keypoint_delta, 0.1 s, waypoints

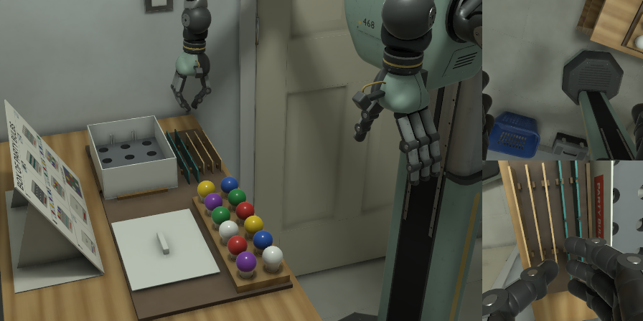R -135 833 1716, -10 99 -8, -95 -12 -29, 6, tips 0 -13 145, 23 11 146, 0 11 146, -23 11 146. L 247 566 990, 0 100 0, -55 0 84, 126, tips 0 76 145, 23 -74 147, 0 -74 147, -23 -74 147. Base. Camera 1014, 0 51 86, 100 0 0

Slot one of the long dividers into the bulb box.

R495503500503501508495500505t500500500i500501500m500501500r500500500 L500500500500500500500501500 B500500500
